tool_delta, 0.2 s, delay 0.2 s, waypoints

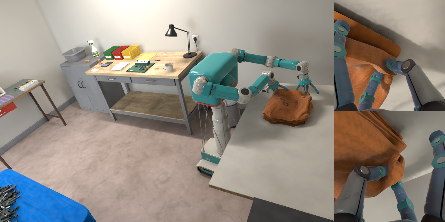R 645 1125 1708, 42 87 24, 41 -42 81, 2, tips 0 -10 122, 75 0 122, 0 6 126, -76 0 121. L 828 1130 1605, 12 97 -22, 70 8 71, 2, tips 0 0 122, 75 0 122, 0 -15 122, -75 0 122. Base. Camera 2000, -13 54 83, 97 23 0

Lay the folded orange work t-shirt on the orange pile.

R504498507500500500498t500527478i500500500m500456454r500500500 L504500508502501499498t500474477i501500500m500539466r500500500 B500500501
